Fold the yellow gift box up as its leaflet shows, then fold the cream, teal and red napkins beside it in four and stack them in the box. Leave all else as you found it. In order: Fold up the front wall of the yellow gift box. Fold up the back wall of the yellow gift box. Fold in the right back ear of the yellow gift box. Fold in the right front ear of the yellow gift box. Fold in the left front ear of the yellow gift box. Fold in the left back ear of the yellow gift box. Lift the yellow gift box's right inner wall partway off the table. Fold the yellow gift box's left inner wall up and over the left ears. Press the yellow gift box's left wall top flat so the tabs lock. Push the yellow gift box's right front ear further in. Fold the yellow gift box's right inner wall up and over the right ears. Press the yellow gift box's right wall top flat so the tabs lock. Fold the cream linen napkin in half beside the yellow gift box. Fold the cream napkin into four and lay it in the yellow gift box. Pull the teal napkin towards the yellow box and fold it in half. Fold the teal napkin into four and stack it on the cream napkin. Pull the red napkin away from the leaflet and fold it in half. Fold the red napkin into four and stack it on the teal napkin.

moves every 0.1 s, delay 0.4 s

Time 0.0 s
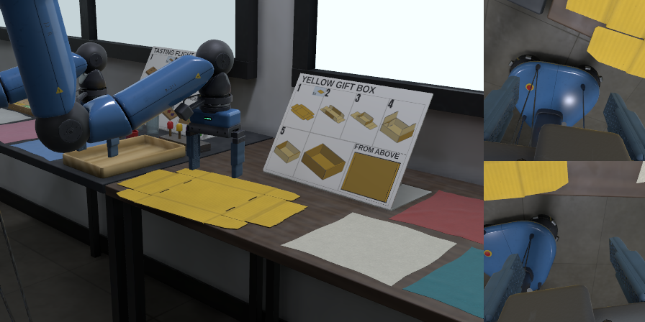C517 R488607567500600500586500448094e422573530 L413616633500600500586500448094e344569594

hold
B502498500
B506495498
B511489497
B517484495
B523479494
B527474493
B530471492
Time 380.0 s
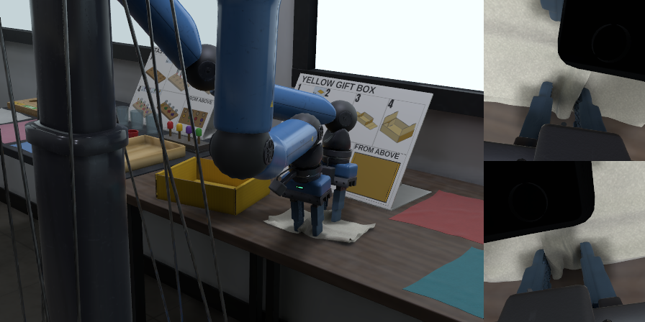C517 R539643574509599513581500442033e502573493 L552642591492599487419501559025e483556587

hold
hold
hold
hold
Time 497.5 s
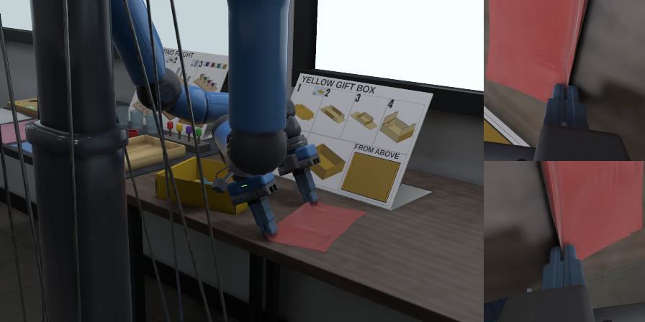C517 R517642567538590479578456456002e508574501 L545641614534589471422544544002e457569595

hold
hold
R497499502500500500505 L496498501500500500504
R495496503500500501507 L494496503500500501506
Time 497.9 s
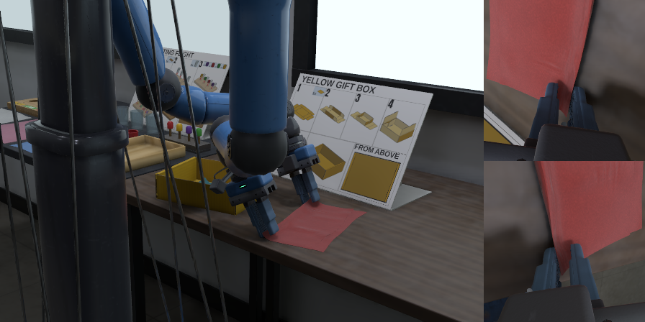C517 R517642566539590479578456456015e508574502 L545641614535589471422545545016e456569595

R495494503501500501500 L496494503
R496493502502500502510 L497492502501500502505
R495486502502500504500 L495486502502500504500
R495478503503500506504 L495478502504500506503
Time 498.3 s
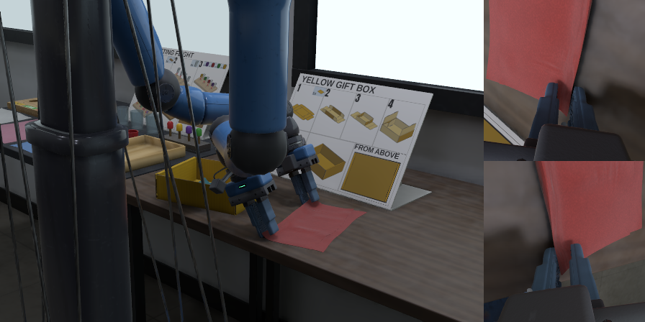C517 R517641567539590479578456456016e508574502 L544641615535589471422545544016e456569594

R502471501508499507500 L500471498506499508500
R510468497511497507503 L505468494507498509504
R515480494508492505500 L502479495504494507500
R517494493504487503503 L494494499501488505503
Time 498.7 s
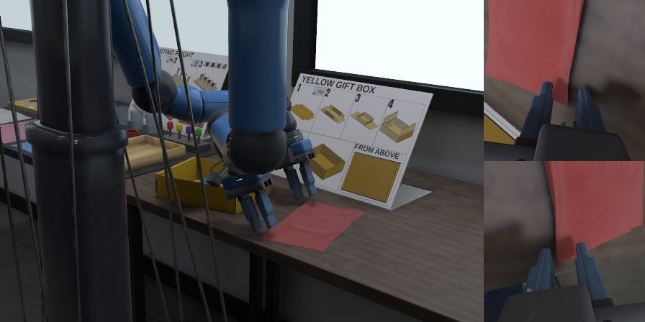C517 R514637568536591481580459455026e508574501 L542637616532591472421541545026e454569594

R518501494502484502500 L489502501500485504500
R518502496502484501504 L489502501500485503503
R518501498502484502500 L489502500500485503500
R518501499502484502503 L490501497499484503503
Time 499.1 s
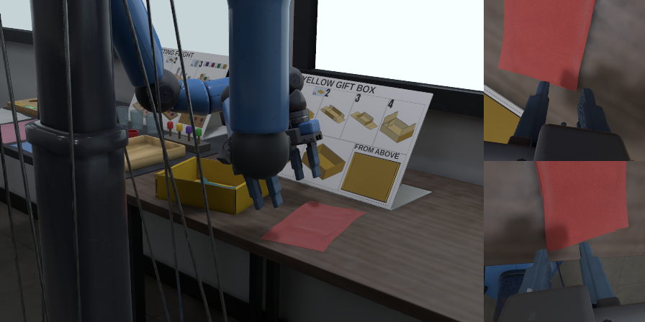C517 R517626568528596493585472455033e508573491 L543626615523595481416529546033e457569592

R518501499501484502500 L490501495499484503500
R517501500501484502503 L490502495499485503504
R517501502501485502500 L491501494499485503500
R516501503501484502503 L491501493499485503503
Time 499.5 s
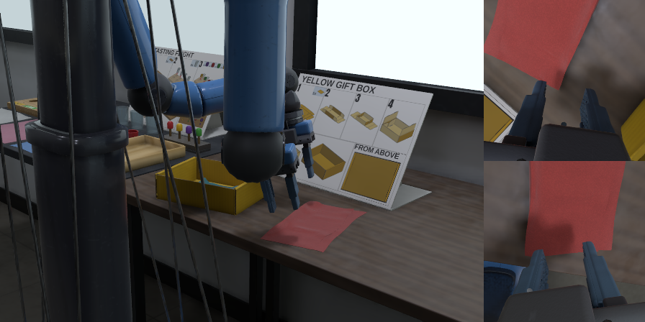C517 R526626565524597504595478478040e505572483 L538626615521597486405523523039e452571590

R515500504501484503500 L491501492499485502500
R515500505501484503503 L492501491499485502503
R514501506500484502500 L494501490498485503500
R513501506500485502504 L494501489498485503503
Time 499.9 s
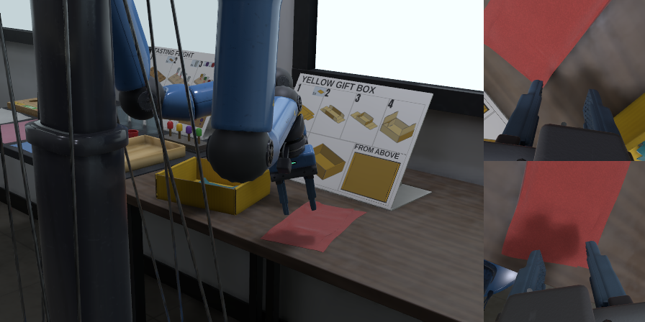C517 R534627565519598511598481501046e500571482 L533627612519598490402519499046e448572588

R513500507500485503500 L495501488498485502500
R511500508499484503503 L496500488498485502504
R510500509499484502500 L497500488498485503500
R509500508499484502503 L498501487497484502503
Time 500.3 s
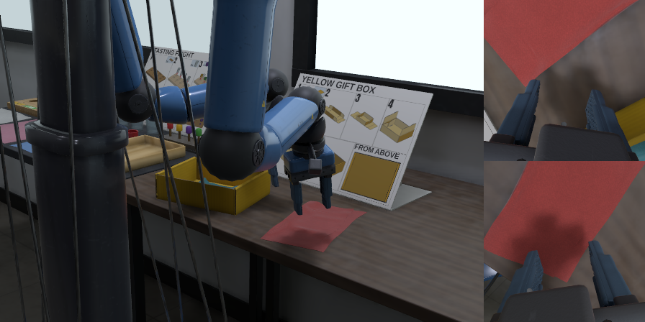C517 R540627567511598515596485525052e498572487 L530627609518598492404515475052e445573585

R508500508500484503500 L499501487497484502500
R507500509499485503503 L500500487498485502503
R506500509499485503500 L502499487498485501500
R505500509499484503504 L503500486497485501503
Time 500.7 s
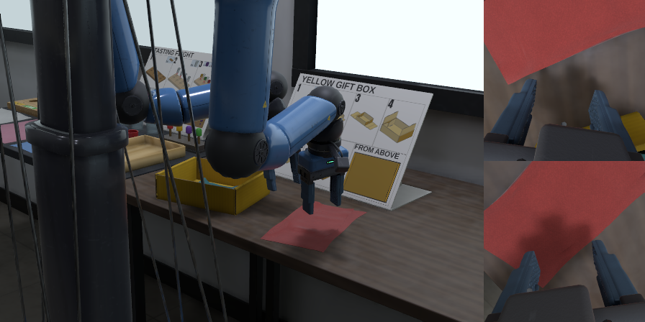C517 R546628571503599516587490547059e500574495 L528627603516599493412511453059e442573584

R503500508498485502500 L504500487497485501500
R502500508498485502503 L505500487497485501503
R501499508499484502500 L506500488496484501500
R501499507499486502500 L506500489497485501500
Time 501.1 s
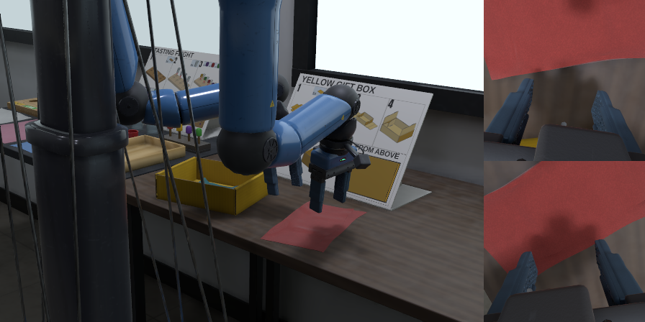C517 R549628575494599515574494567065e504574502 L528628597515599494426507433065e441573583

R500500505499492501500 L504499493498492500500
L501499497499498500500
hold
R500499499500500500500
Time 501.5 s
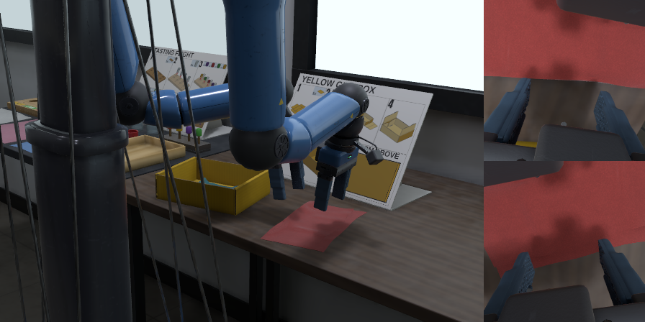C517 R550628578488599510555498583072e509574508 L530628592515599492444502417071e443573582

hold
R500502500500500501504 L501502500500500500505
R502511501501500502500 L504511500499500498500
R503519502502500503500 L508520500498500497500
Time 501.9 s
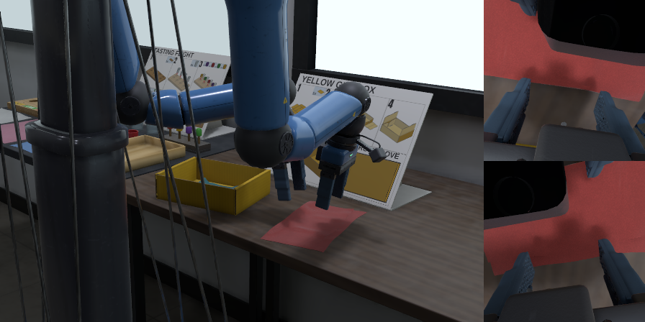C517 R550628580486599509549499587072e511574510 L531628590515598492451500413071e443573582

R501522503502500503500 L507522499498500497500
R498522503501500503500 L505521498499500497500
R498518501 L502518499
R499513500501500500500 L500514500500500499500
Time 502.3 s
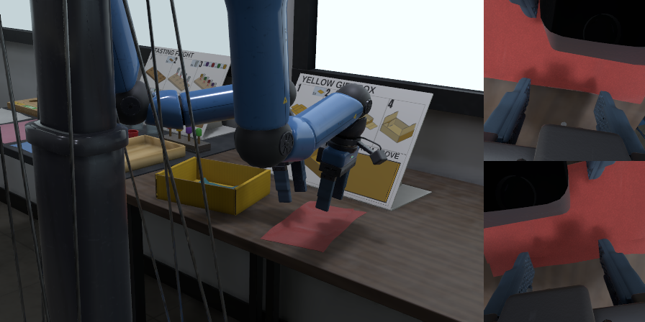C517 R550630580485598509549500587072e511574511 L532630590516598491451500413076e443573582

R500509500 L500509500
R500507500 L500506500
R500504500 L500504500
R500502500 L500503500500500500497
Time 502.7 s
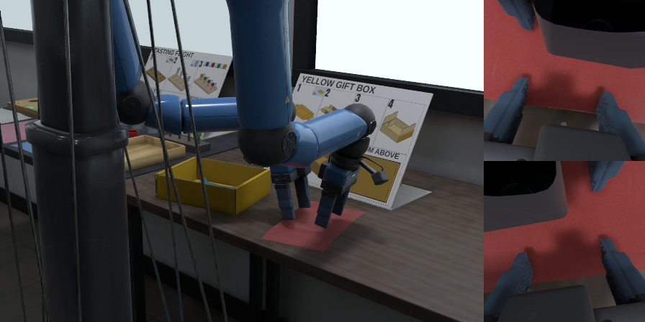C517 R550639581480597511549500587076e512574512 L534639589520597489451500413076e444573582

R500502500 L500503500500500500509
L500502501500500500490
hold
hold
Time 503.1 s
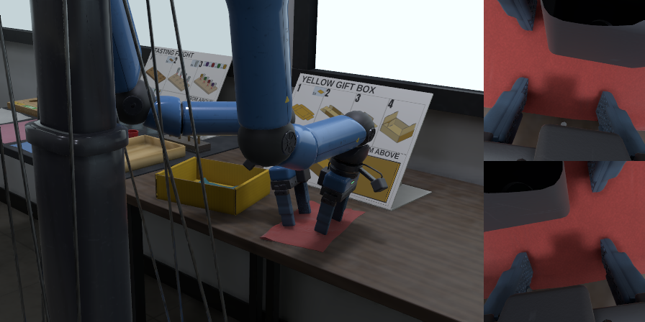C517 R550642581481597511549499587076e512574512 L534642589520597489451500413077e445573582

R500502500500500500496 L499502500501500500496
hold
hold
hold
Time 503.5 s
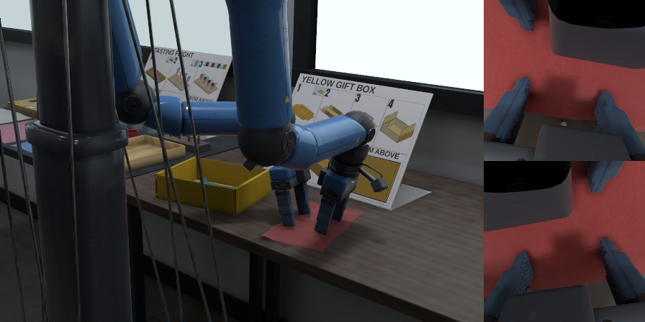C517 R550642581481598511549500587076e512574512 L534642589520597488451500413074e445573582

R500502500500500500497
hold
hold
hold
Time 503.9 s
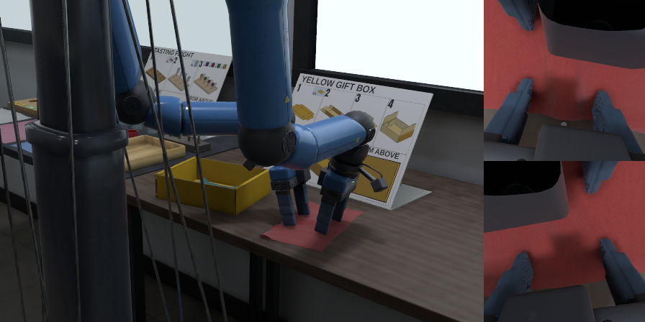C517 R550642581481598511549500587075e512574512 L534642589520597489451500413067e445573582

hold
hold
hold
hold
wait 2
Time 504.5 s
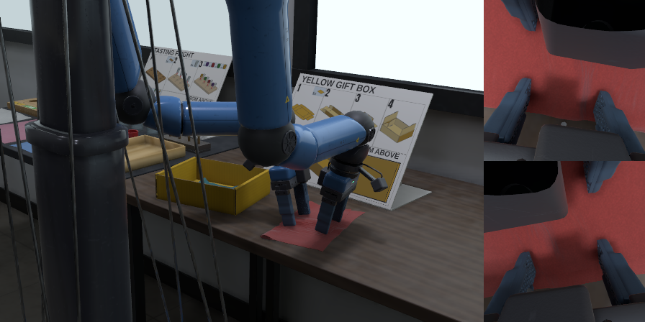C517 R550642581481598511549500587070e512574512 L534642589520597489451500413070e445573582

hold
hold
hold
hold
